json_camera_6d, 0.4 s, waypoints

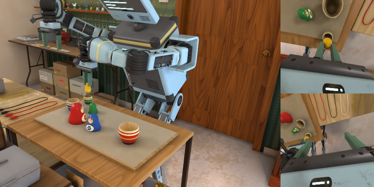R -463 -250 1305, -3 93 35, -80 -24 56, 110. L -277 -55 1313, -3 94 35, -80 -24 56, 22. Base. Camera 551, 3 -93 -35
{"right": {"position": [-0.463, -0.250, 1.305], "rotation": [-0.606, 0.262, -0.751, -0.795, -0.240, 0.557], "gripper": 0.110}, "left": {"position": [-0.277, -0.055, 1.313], "rotation": [-0.604, 0.262, -0.752, -0.796, -0.236, 0.557], "gripper": 0.022}, "base": [0.000, 0.000, 0.000]}

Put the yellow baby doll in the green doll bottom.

{"right": {"position": [-0.463, -0.251, 1.304], "rotation": [-0.606, 0.262, -0.751, -0.795, -0.240, 0.557], "gripper": 0.110}, "left": {"position": [-0.279, -0.049, 1.317], "rotation": [-0.602, 0.262, -0.754, -0.798, -0.238, 0.554], "gripper": 0.009}, "base": [0.000, 0.000, 0.000]}
